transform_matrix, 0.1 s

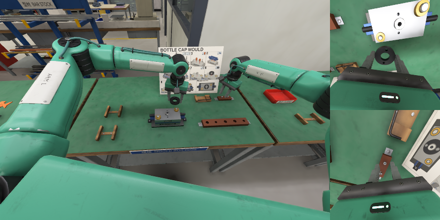R 747 -277 48, 0 0 -100, 73 69 0, 32. L 587 35 99, 1 1 -100, 11 99 1, 58. Camera 133 13 545, 63 11 -77, 17 -98 0
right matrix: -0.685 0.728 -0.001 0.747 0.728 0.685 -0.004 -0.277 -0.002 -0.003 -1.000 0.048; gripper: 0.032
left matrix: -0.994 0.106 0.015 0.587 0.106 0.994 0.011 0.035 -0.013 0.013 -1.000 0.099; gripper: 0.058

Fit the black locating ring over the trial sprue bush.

right matrix: -0.686 0.728 -0.001 0.747 0.728 0.686 -0.004 -0.277 -0.002 -0.003 -1.000 0.048
left matrix: -1.000 -0.029 0.004 0.544 -0.029 1.000 0.011 0.050 -0.004 0.011 -1.000 0.118; gripper: 0.048
